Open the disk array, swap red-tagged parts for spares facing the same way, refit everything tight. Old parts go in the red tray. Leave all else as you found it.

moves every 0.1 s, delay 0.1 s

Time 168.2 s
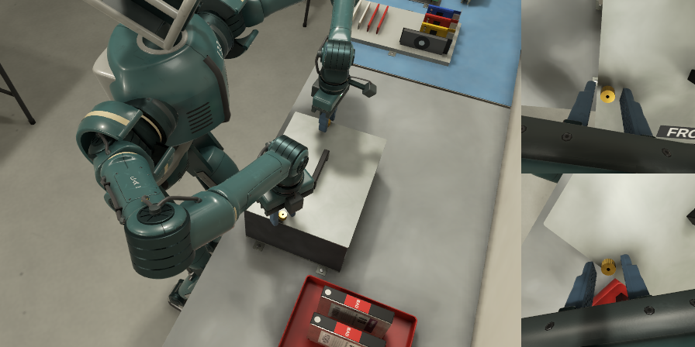C555 R509720377500600500579500561034e464642322 L537720446500600500461500408033e545663520

R500500500500441500500 L500500500500442500500
R500499500500441500500 L500500500499442500500e499496501
R500500500501441499500 L500500500499441500500
R500500500501442499500 L500500500500441500500
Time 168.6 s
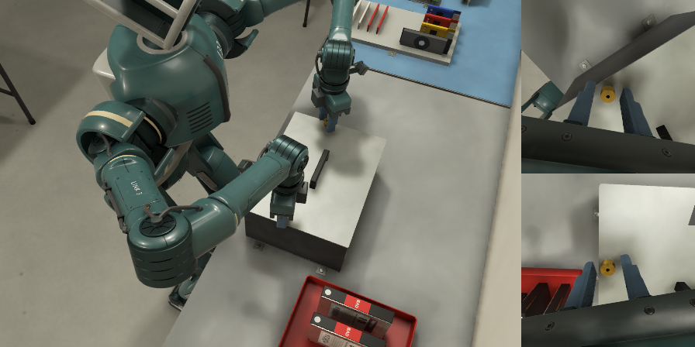C555 R509720377500600500502500600034e465646320 L537720446500600500547500412033e544662520

R500500500500442500500 L500500500500441500500e499495499
R500500500500441500500e501505499 L500500500500442500500
R500500500501441499500 L500500500500442500500
R500500500501441499500 L500500500500441500500
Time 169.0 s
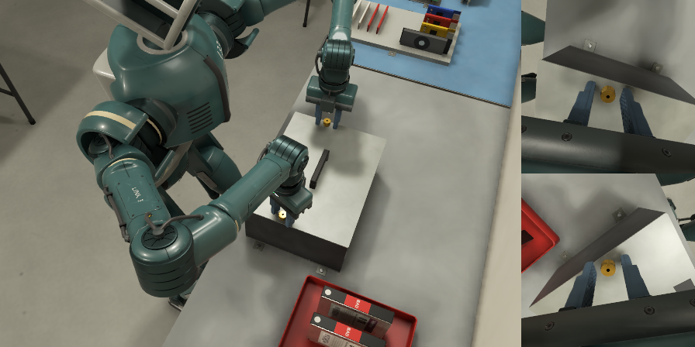C555 R509720377500600500424500564034e465649319 L537720446500600500598500481033e544660520

R500501500500442500500e501506499 L500500500500442500500e499495500
R500500500500442500500 L501500500500442500500
R500500500500442500500 L500500500500441500500
R500500500500442500500e501505499 L500500500500442500500e500495500
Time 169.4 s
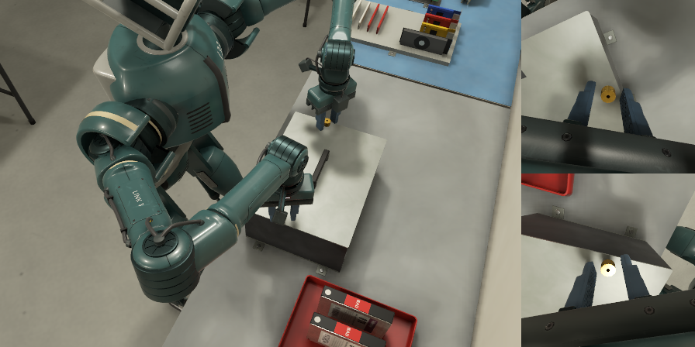C555 R509720377500600500402500481034e465653318 L537720446500600500576500564033e544658520

R501500500501442499500 L500500500499442500500
R500500500501441499500e500503500 L500500500499441500500
R499500500500442500500 L500500500500442500500e499494499
R500500500500441500500 L500500500500441500500
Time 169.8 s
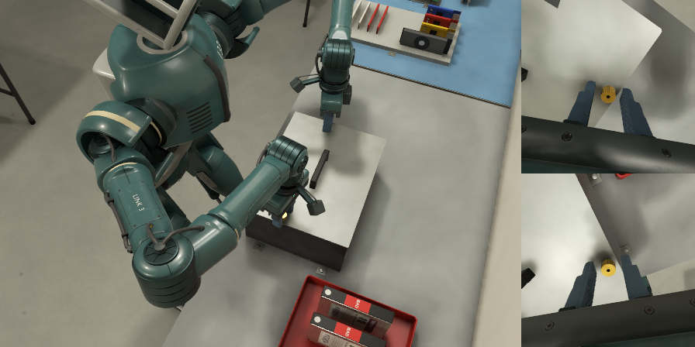C555 R509720377500600500453501412034e465655317 L537720446500600499498501600033e543657520

R500500500500441500500 L500500500500441500500
R500500500500445500466 L500500501500445500466e498493499
R500500500500466500500 L500500500500466500500
hold
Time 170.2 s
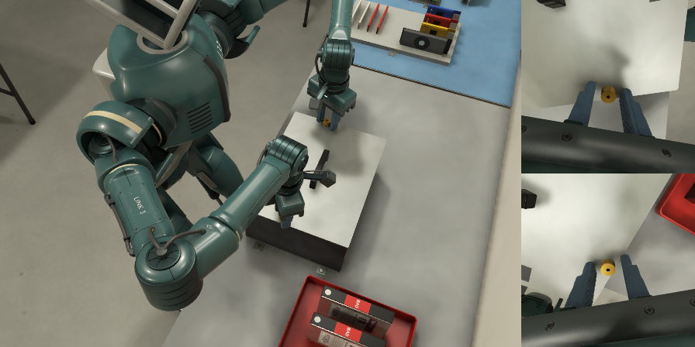C555 R509720377500600500537500407031e465658317 L537720446500600500422500563028e543654520

R500500500500498500500 L500500500
L500500500500500500500
hold
hold
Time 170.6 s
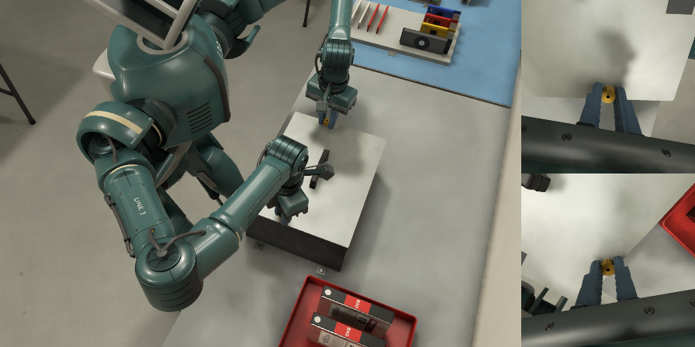C555 R509720377500600500547500412017e465658317 L537720446500600500416500555017e543653520

hold
R500500500500525500500 L500500500500525500500
R500500500500550500500e499494501 L500500500500550500500
R500500500500558500500 L500500500500558500500
R500500500500559500500 L500500500501558500500
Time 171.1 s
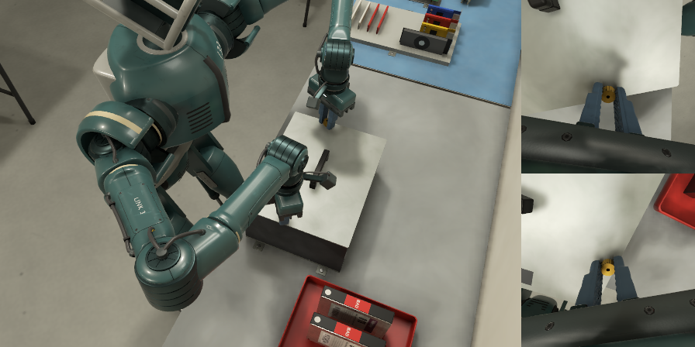C555 R509720377500600500512500401017e465657317 L537720446500600500442500581017e543655520

R500500500500558500500e500492503 L500500500501558500500
R500500500499559501500 L500500500500559500500
R500500500499559501500 L500500500500559500500e500502500
R500500500500559500500 L500500500500559500500
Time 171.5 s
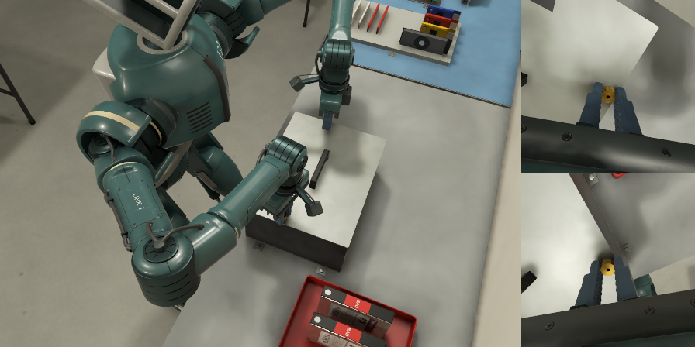C555 R509720377500600500430500428017e465654318 L537720446500600500526500597017e544657520

R500500500500559500500e499492502 L500500500500559500500
R500500500499558501500 L500500500500558500500
R500500500499559501500 L500500500500559500500
R500500500500559501500 L500500500500559500500e501504499
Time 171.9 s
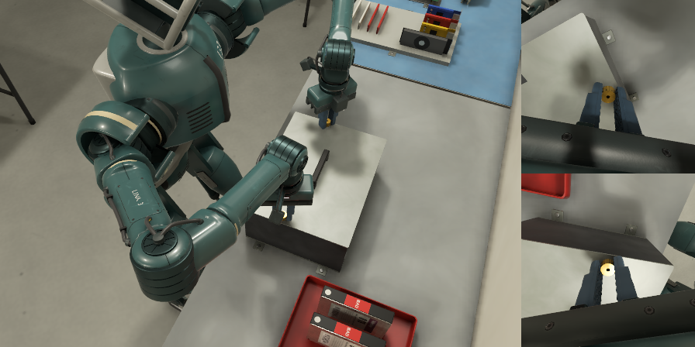C555 R509720377500600500400500509017e465651318 L537720446500600500591501541017e544659520

R500500500500559501500 L500500500500559499500
R500500500499559501500e500492503 L500500500500559499500
R500500500499559501500 L500500500500559500500e500502499
R500500500500558501500 L500500500500558500500
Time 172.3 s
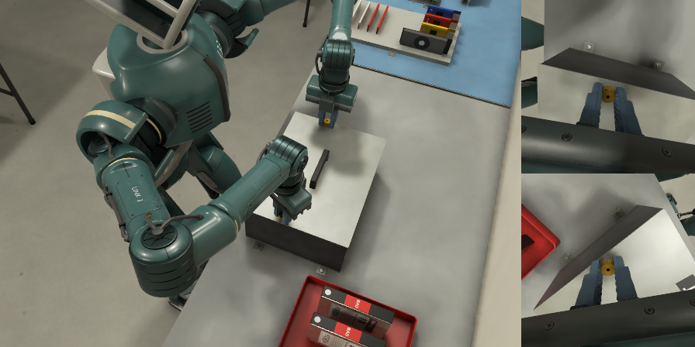C555 R509720377500600500445500583017e465648319 L537720446500600500589500454017e544661521

R500500500500559500500 L500500500500559499500
R500500500499559500500e499490503 L500500500500559499500
R500500500499559501500 L500500500500559500500
R500500500500559501500 L500500500500559500500e500500499
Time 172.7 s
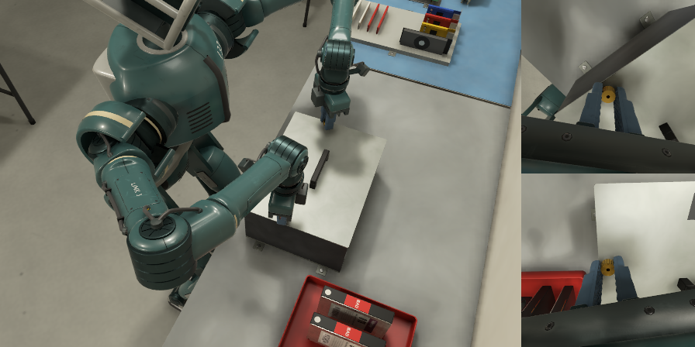C555 R509720377500600500530500596017e464645320 L537720446500600500521500402017e544663521

R500500500500559500500 L500500500500559500500
R500500500499559500500e500488506 L500500500500559500500
R500500500499558501500 L500500500500558499500
R500501500499554501500 L500500499500554499500
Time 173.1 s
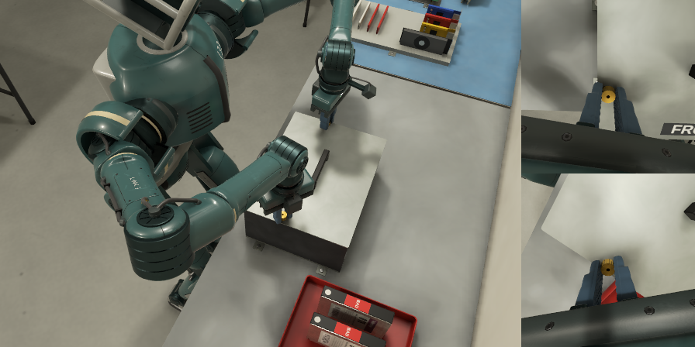C555 R509720377500600500593500537017e464641322 L537720446499600500437499423017e545664521

R500500500500534500500 L500500499500535500500
R500500500500512500500
hold
hold
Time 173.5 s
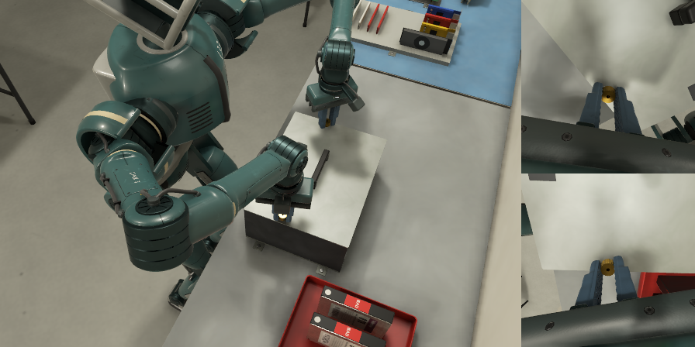C555 R509720377500600500599500486017e464639323 L537720446500600500406499465017e545665521

R500500500500500500510 L500500500500500500510
R500500500500500500507 L500500500500500500507
hold
hold
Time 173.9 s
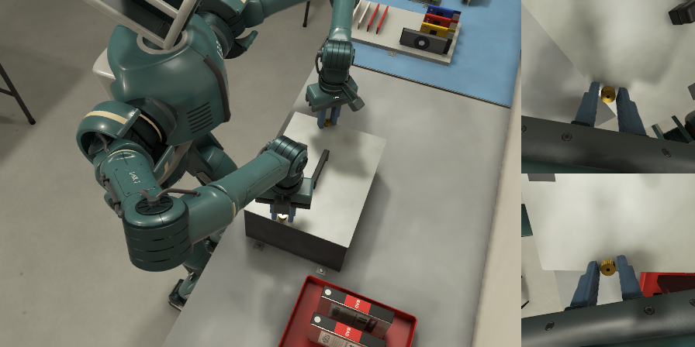C555 R509720377500600500599500485024e464639323 L537720446500600500406499465024e545665521

R500500500500496501510 L500500500500496500510
R500500500500475500500e501502499 L500500500500475500500e499496499
R500501500500453500500 L500500500500453500500
R500501500500444500500 L500500500500443500500
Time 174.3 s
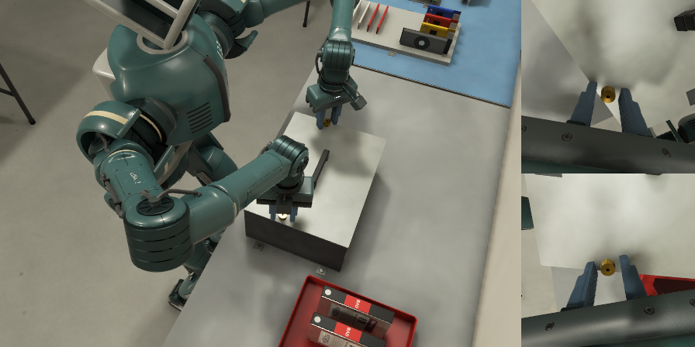C555 R509720377500600500600500501034e464639323 L537720446500600500413500450034e545664521

R500500500501442500500e500509495 L500500500500441500500e499496499
R500500500501441500500 L500500500500441500500
R500500500501441499500 L500500500500441500500
R500500500500441499500 L500500500500441500500e499494500
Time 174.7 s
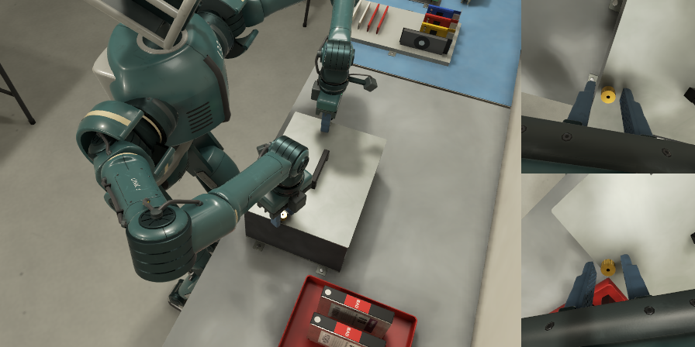C555 R509720377500600500564500577034e464643321 L537720446500600500482500402034e545663520

R500500500500441499500e500506498 L500500500500441500500
R500500500500441500500 L500500500499441500500
R500500500501441500500 L500500500499442500500
R500500500501442500500e500507497 L500500500500442500500
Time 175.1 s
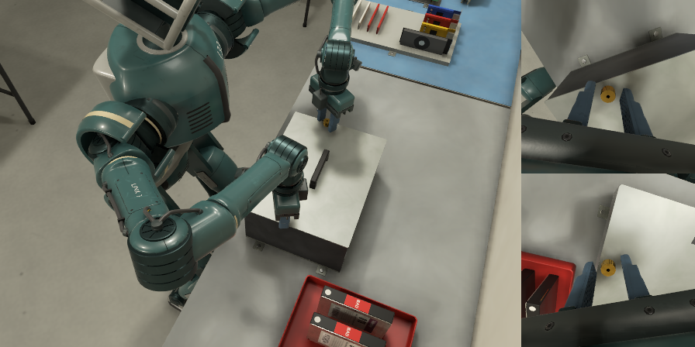C555 R509720377500600500479500598034e465647320 L537720446500600500566500425034e544661520

R500500500500442500500 L500500500500441500500
R500500500500441499500 L500500500500441500500e499494500
R500500500501441499500 L500500500499442500500
R500500500501442500500e500506498 L500500500500442500500
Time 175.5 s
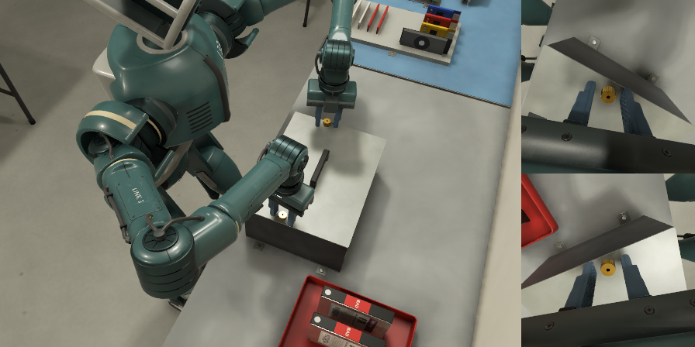C555 R509720377500600500411500546034e465651319 L537720446500600500600500504034e544659520

R500500500500441500500 L500500500500441500500
R500500500500441500500 L500500500500441500500
R500500500500441500500e500504499 L500500500500441500500e500496500
R500500500501441500500 L500500500500441500500
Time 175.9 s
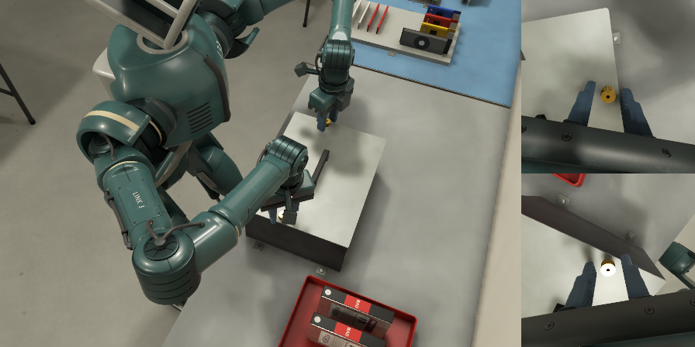C555 R509720377500600500408500460034e465654318 L537720446500600500561500579034e544658520

R500500501501441500500 L500500500499441500500e498493500
R500500500500442499500 L500500500499442500500
R500500500500442499500e500503499 L500500500500442500500
R500500500500441500500 L500500500500441500500
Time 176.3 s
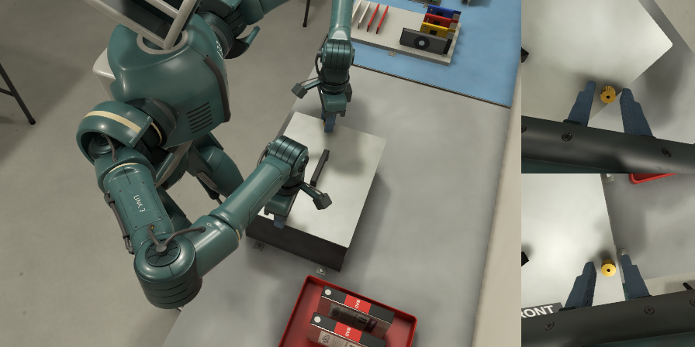C555 R509720377500600500473500404034e465656317 L537720446500600499477501597034e543656520

R500500500500446500466 L500500500500446500466
R500500500500466500500 L500500500500466500500
hold
R500500500500498500500 L500500500500498500500
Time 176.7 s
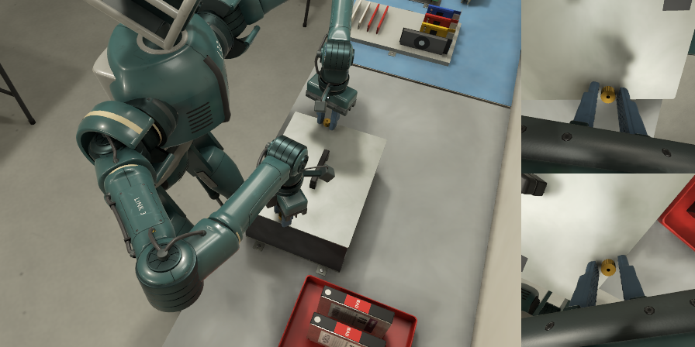C555 R509720377500600500545500411022e465658317 L537720446500600500417500556021e543655520

Le499496500
hold
hold
hold
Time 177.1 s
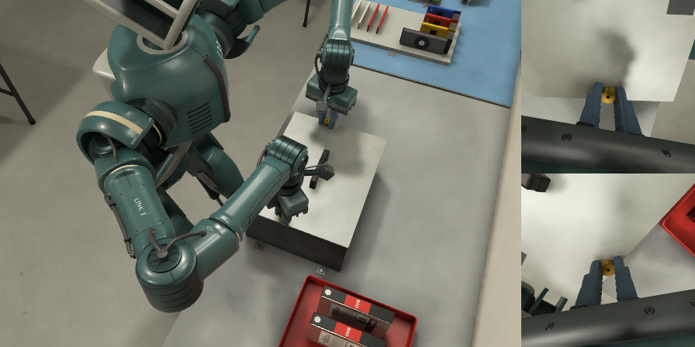C555 R509720377500600500547500412017e465658317 L537720446500600500416500555017e543654520

R500500500500525500500e499494501 L500500500500525500500
R500500500500550500500 L500500500500550500500
R500500500500558500500 L500500500500558500500
R500500500500558500500e499494501 L500500500500558500500
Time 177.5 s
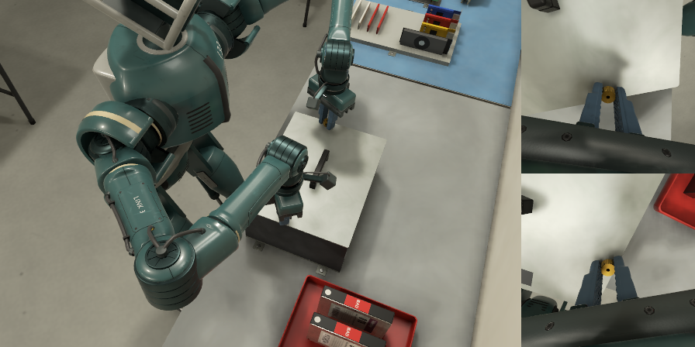C555 R509720377500600500512500401017e465657317 L537720446500600500442500581017e543655520

R500500500500558501500 L500500500501558500500
R500500500500559501500 L500500500501559500500e501502499
R500500500499559501500 L500500500500559500500
R500500500499559501500e500491502 L500500500500559500500
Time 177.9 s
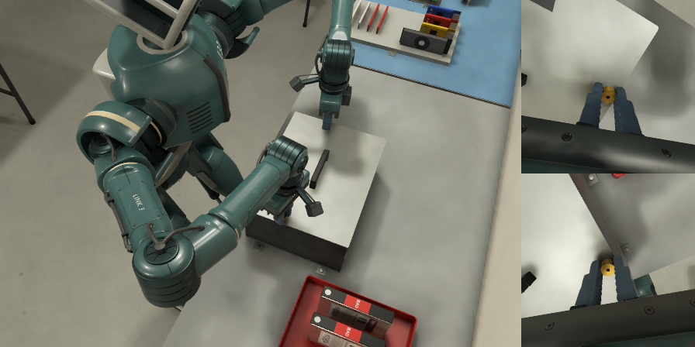C555 R509720377500600501430500428017e465655317 L537720446500600500526500597017e544657520

R500500500499559500500 L500500500500559500500
R500500500499559500500 L500500500500559500500
R500500500500559501500 L500500500500559500500e500501499
R500500500500559501500e500492503 L500500500500558500500
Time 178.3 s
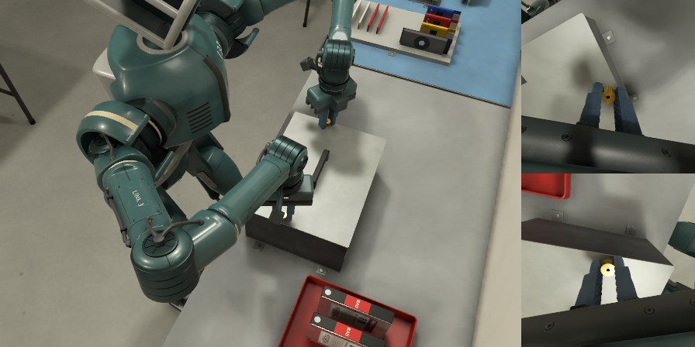C555 R509720377500600500400500509017e465652318 L537720446500600500592501540017e544659520

R500500500500559501500 L500500500500558499500
R500500500499558501500 L500500500500559499500
R500500500499558501500e501492503 L500500500500559500500
R500500500500559501500 L500500500500559500500
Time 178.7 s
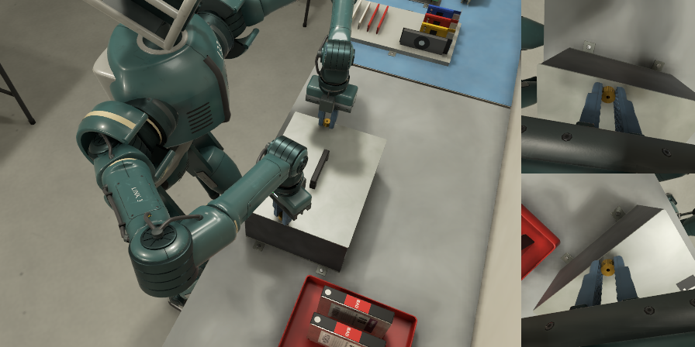C555 R509720377500600500444500583017e465649319 L537720446500600500589500455017e544660521

R500500500500559500500e499491503 L500500500500558500500
R500500500500559500500 L500500500500559499500
R500500500500558501500 L500500500500559499500
R500500500500559501500e500490505 L500500500500559500500e500501499
